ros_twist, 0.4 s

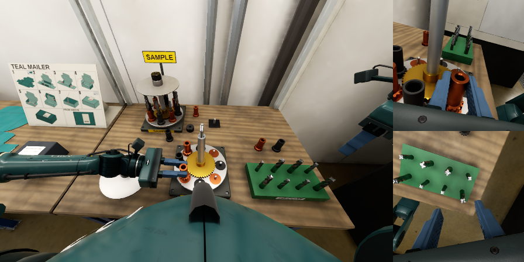R 321 -368 233, 0 0 -100, 51 -86 0, 50. L 309 53 103, 7 -98 -19, -100 -7 0, 25. Base. Camera 110 3 485, 69 3 -72, 4 -100 0

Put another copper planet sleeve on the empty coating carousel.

right_twist: {linear: {x: 0.000, y: 0.000, z: 0.000}, angular: {x: 0.00, y: 0.00, z: 0.00}}
right_gripper: {position: 0.050}
left_twist: {linear: {x: 0.000, y: 0.000, z: -0.023}, angular: {x: 0.00, y: 0.00, z: 0.00}}
left_gripper: {position: 0.000}
cmd_vel: {linear: {x: 0.000, y: 0.000}, angular: {z: 0.000}}
